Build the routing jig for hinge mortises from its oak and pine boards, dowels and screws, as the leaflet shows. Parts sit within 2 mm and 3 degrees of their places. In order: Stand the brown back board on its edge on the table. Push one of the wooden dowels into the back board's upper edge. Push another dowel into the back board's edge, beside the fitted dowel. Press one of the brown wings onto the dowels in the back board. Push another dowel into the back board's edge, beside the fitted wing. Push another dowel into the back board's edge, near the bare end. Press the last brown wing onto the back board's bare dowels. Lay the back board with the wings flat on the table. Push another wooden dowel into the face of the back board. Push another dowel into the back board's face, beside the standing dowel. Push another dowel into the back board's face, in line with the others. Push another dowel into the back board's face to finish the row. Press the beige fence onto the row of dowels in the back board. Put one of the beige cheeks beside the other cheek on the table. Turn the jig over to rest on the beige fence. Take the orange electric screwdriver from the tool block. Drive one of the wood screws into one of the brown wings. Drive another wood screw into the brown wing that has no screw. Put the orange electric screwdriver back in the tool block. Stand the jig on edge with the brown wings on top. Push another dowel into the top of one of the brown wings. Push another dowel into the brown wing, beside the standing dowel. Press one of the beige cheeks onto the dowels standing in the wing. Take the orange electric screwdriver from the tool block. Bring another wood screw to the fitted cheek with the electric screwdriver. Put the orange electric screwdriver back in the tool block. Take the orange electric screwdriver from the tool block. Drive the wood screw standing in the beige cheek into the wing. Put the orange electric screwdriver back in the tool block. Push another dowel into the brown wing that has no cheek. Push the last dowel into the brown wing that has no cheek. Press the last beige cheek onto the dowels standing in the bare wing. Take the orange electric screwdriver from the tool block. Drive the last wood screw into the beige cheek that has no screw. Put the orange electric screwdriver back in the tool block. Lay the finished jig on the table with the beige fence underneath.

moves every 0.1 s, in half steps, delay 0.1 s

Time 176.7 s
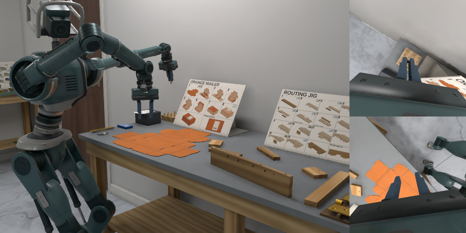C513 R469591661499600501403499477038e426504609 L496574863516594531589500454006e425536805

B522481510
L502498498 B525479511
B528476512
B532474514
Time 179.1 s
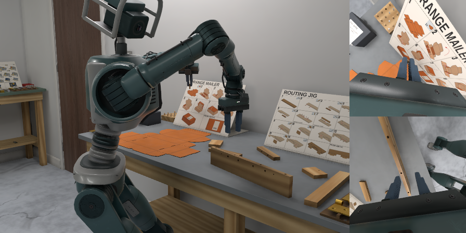C513 R556591599499600500414499450038e530504537 L523574800506594534598500482006e472536725

B525479511
B521482509
B517485508
B514488506
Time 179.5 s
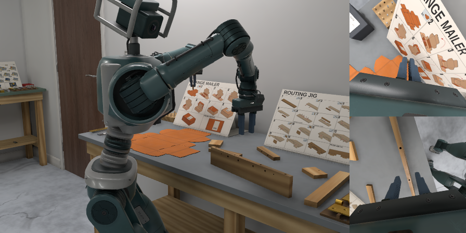C513 R567591594499600500415499447038e543504531 L527574794505594534599500485006e479536716

B510492504
B506495502
hold
hold
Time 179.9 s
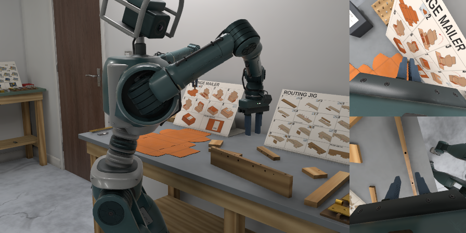C513 R572591592499600500416499446038e548504528 L529574791505594534599500487006e482536713

hold
hold
R500500500
hold
hold
